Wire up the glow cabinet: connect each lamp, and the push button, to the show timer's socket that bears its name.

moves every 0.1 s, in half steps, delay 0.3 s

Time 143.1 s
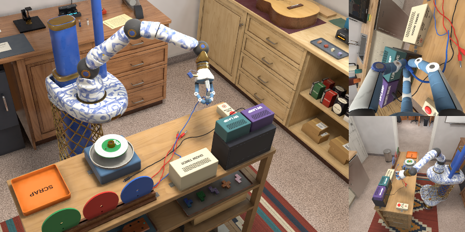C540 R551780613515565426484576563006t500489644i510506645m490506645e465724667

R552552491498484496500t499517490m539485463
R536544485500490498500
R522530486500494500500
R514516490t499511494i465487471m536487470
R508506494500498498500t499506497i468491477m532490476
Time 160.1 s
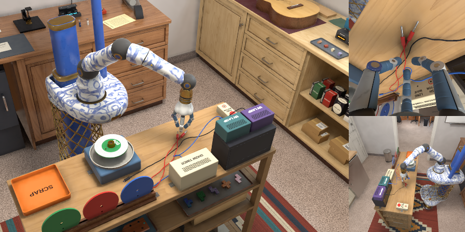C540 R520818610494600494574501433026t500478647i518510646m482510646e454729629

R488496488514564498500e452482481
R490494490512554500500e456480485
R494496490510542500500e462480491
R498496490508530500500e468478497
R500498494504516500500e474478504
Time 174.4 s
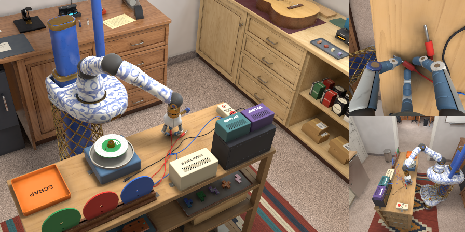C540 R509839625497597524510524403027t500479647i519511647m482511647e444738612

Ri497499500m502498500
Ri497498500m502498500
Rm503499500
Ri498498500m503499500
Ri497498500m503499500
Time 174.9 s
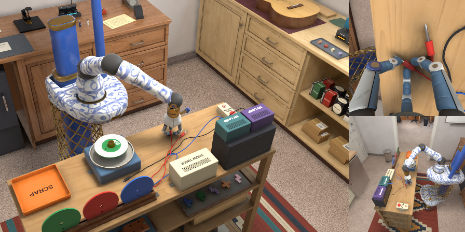C540 R509839625497597524510524403022t500479647i515509647m484509647e444738612

Rm503498500
Ri497499500
hold
Ri497499500m503499500
hold
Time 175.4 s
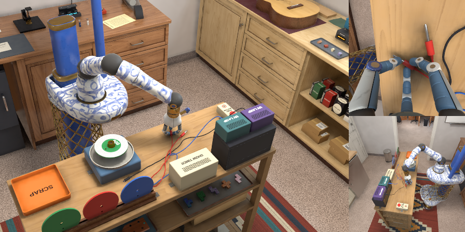C540 R509839625497597524510524403019t500479647i513507648m487508648e444738612

Ri496499500m504499500
R504504498504502500500i493498498m507498498
R504504496516512500500i491497496m509497496
R504502492532524503500i491497496m509497496
R502502490542530501500i490498496m510498496
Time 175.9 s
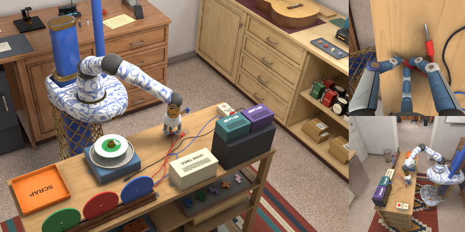C540 R509838625497597524510524403018t500479647i513507649m487507649e444738612

R502502490544530497500i490499496
R500502490544530495500i489500496m511500496
R500502490544530493500
R500502490542530491500
R500502492538528491500
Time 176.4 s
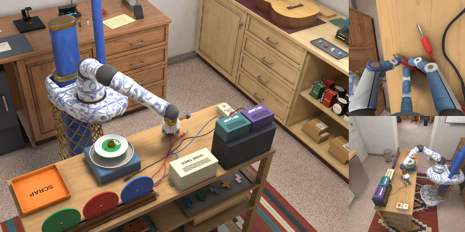C540 R510838624506585552490552415016t500479647i512505648m487506649e439746604

R500502494524518494500
R502504496510506496500
Re474486498
hold
hold
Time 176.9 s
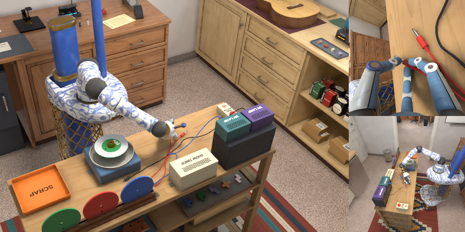C540 R510837623524566571478575438017t500479647i512506648m488508649e428758594

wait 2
R502504496
hold
R502506498
R502504498
hold
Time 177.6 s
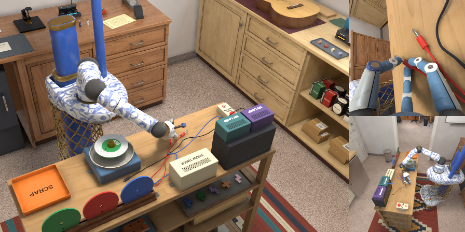C540 R510837624525566571479576438017t500479647i512506648m488508649e427759594

hold
Rt500506500m505494497
Rm506492496
hold
Ri492500497
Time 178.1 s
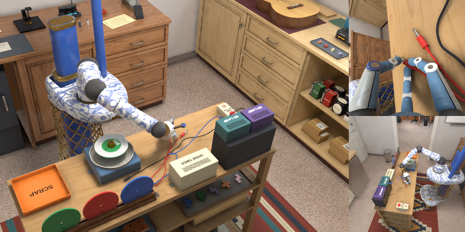C540 R510837624525566571479576438015t500480647i511505648m488508649e427759594

Ri494500497m510499496
Rm511501496
hold
hold
hold
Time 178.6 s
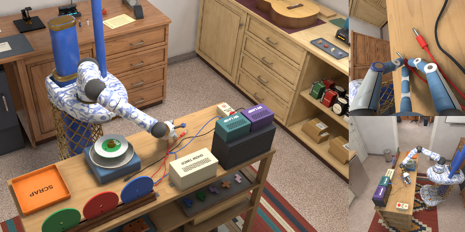C540 R510837624525566571479576438012t500484647i510506648m487503648e427759594

R504500496
R504494496
R502490496
R502484498500500502500
R504478498498500502500
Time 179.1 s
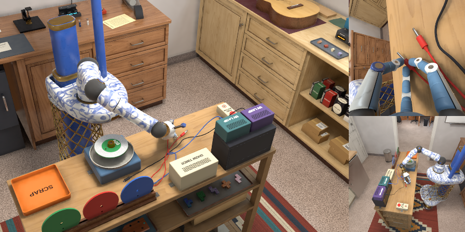C540 R510837624525565571479576438012t500484647i511506648m488505648e427759594

R504472498494500502500
R504470498492500502500
R504474498492500504500
R504486498
hold
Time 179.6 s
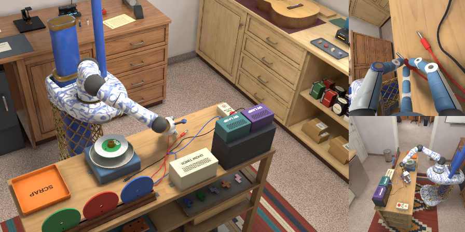C540 R510830624524569569478573435012t500484647i512506648m488505648e427752596

R502502496500500500500
hold
hold
R504500496500502500500
R504496496500504500500
R504490496502514500500
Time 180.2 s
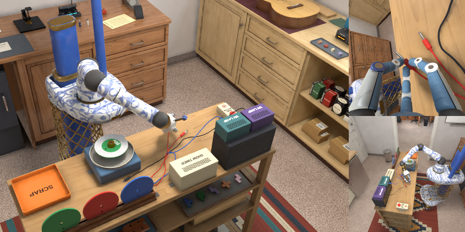C540 R509828624523571567477571433012t500484647i512506648m488505648e427750597

R506484494504524500500e450464505
R508482492508536500500
R508484492510542500500
R510486490510546502500
R514490490510548504500
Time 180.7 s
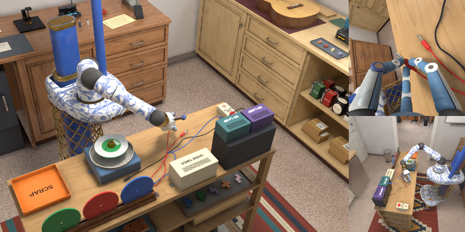C540 R510825623531570565468572438012t500484647i512506648m488505648e424747598

R516492488508548504500
R518494486508548504500
R520496484506548504500
R522498484506546506500
R524500484504548508500
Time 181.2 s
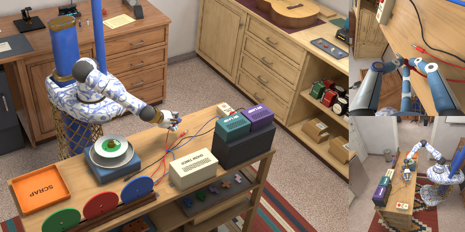C540 R514821621556566550442574466012t500484647i512506648m488505648e414738600

R526502482504548508500
R528502480504548508500
R530504478502548508500
R532506479502550508500
R534508479502550508500
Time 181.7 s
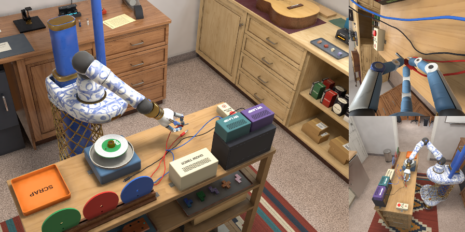C540 R520821616567569528430571494012t500484647i512506648m488505648e415732605

R534510477504550510500
R536510477504550510500
R536510475504550510500
R534512477504550510500
R534512477506550508500
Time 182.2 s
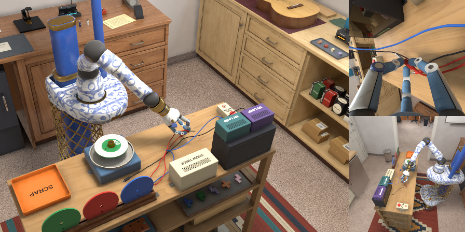C540 R527823610567574500429565528012t500484647i512506648m488505648e426724615

R532512477506548508500
R530512476508546508500
R532510477508546508500e582506643
R530510474508540506500e568520621
R526512472506532504500e552526595
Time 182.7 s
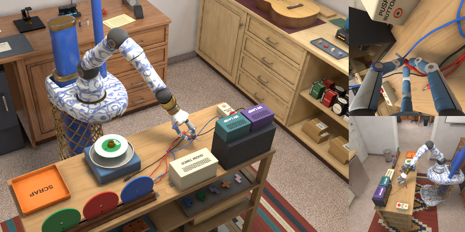C540 R534826603556580476444557560012t500484647i512506648m488505648e449720637

R520510480504522502500e529516568
R514508488e509502544
R506506494500504500500e494488528
Re486480518
hold
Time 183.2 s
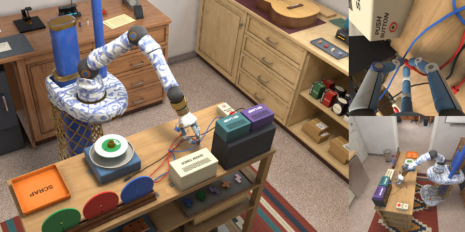C540 R539828597544583467462551577012t500484647i512506648m488506648e469728661

hold
hold
R500504504
R496506510
R488508522e476468530
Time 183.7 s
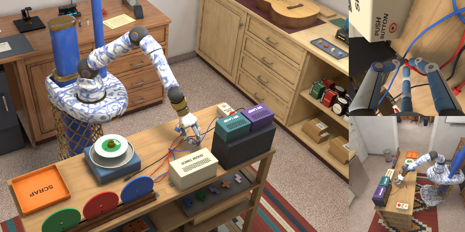C540 R539828597544583467463551578012t500484647i512506648m488505648e470730663

R481508532e469462534
R479498536e461454531
R480488530e456452529
R484472514e457456533
R486462496e461460533
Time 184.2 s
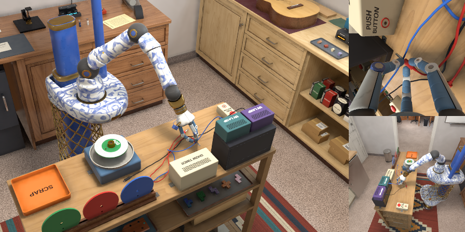C540 R535829604545583467463551578012t500484647i512506648m488506648e467726667

R492464486e468468529
R496476486
R500488490
hold
hold
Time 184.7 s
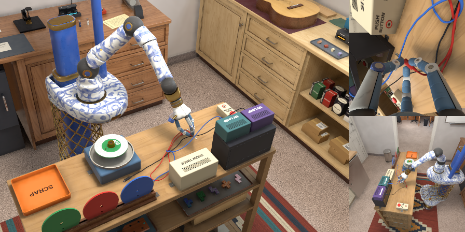C540 R531821604544583467463551578012t500484647i512506648m488505648e463722671

hold
R504502496508498506500
R504500494518492512500
R506500494528486520500
R504500494536484527500
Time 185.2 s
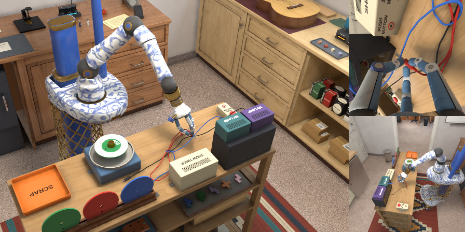C540 R531820604544584467462550578012t500484647i512506648m488505648e463722671

R502500496540482531500
R500500500541482533500
R498500504539482535500e523540456
R498502510537482533500e529552468
R500502510530484526500e526548480
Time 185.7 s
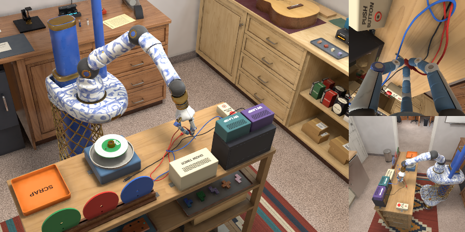C540 R531819605527596498445517582012t500484647i512506648m488505648e470729663

R500502506522488520500e516532492
R502502502514494510500
R504504498506498504500
hold
hold
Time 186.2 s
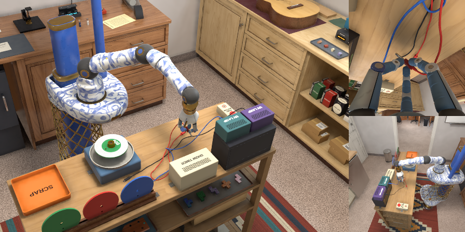C540 R529819608501596526434481573012t500484647i512506648m488505648e478748649

R506502496496502494500
R504502496490504490500
R504500500478510482500
R502500498468514471500
R500498500465516467500e456410613
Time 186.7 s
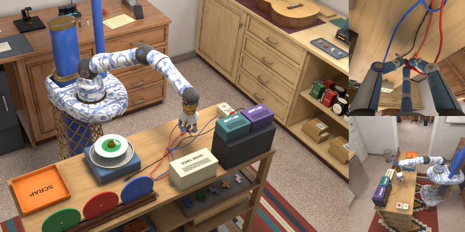C540 R529819608504597525435483574012t500484647i512506648m488505648e478747650

R500498496463518467500
R500502484460520469500
R498504470460524473500
R501506454464524477500
R507510444470520484500
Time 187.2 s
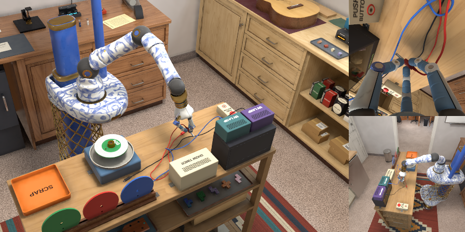C540 R529819607532594491448525581012t500484647i512506648m488505648e471731672

R513516440482514492500
R517522442492508496500
R517528452496502498500
R515534464
R514532472e502504498
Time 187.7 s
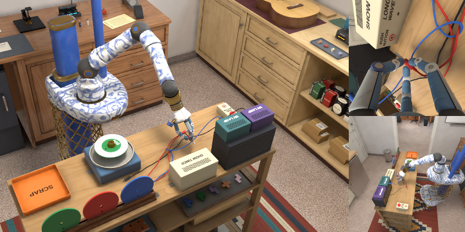C540 R530821595540586467464547581012t500484647i512506648m488505648e471730675

R514530478
R510520484
R506512490
R504506494
hold
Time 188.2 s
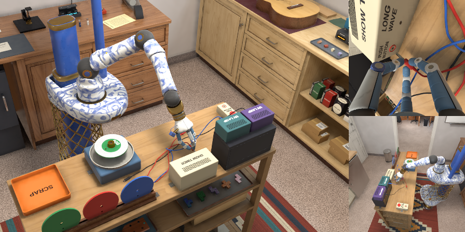C540 R533829587540585466465549580012t500484647i512506648m488505648e476738667

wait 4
R506500498
hold
hold
R502502496
hold
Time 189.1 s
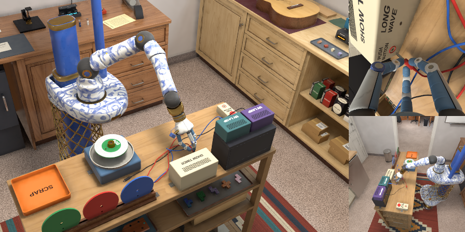C540 R534829587541585466465549580012t500484647i512506648m488505648e477739667

hold
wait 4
R506502490500498500500
R506504482498496498500
R508504482
R508502486500498500500
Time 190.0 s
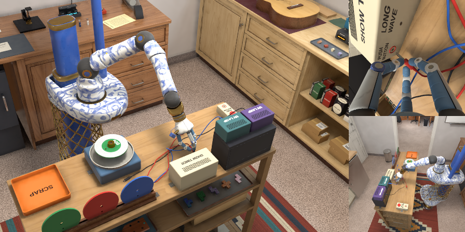C540 R533829586541585466465549580012t500484647i512506648m488505648e477739667

R508502488
R508502488
R508500490
R510500490
R510502488
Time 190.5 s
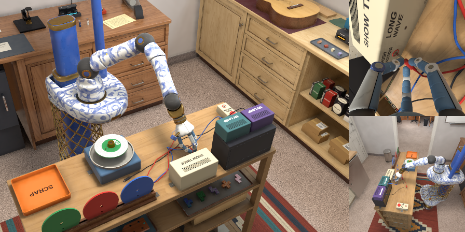C540 R535829583542585467463549579012t500484647i512506648m488505648e477740664

R508502486
R508502488
R508502490
hold
hold
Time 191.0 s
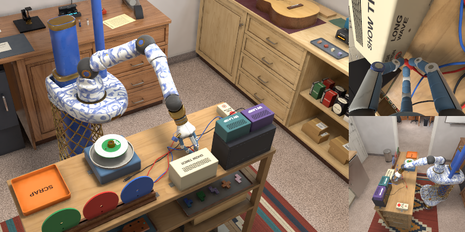C540 R536829581542585467463549579012t500484647i512507648m488506648e478742662

hold
R506502494
R506502492
R508502490
R508502490
hold
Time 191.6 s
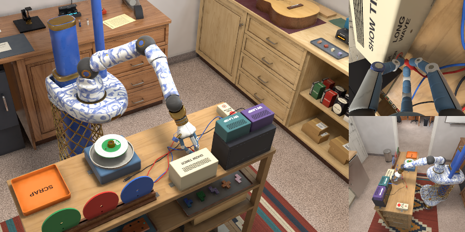C540 R536829580542585467463549579012t500484647i512508648m489507648e478742662

hold
Ri495498498m501499499
Ri498499499m501500500
Rt500499500i501500500m500501500
Rt500498500i502501500m499501500
Rt500497500i503502500m498501500
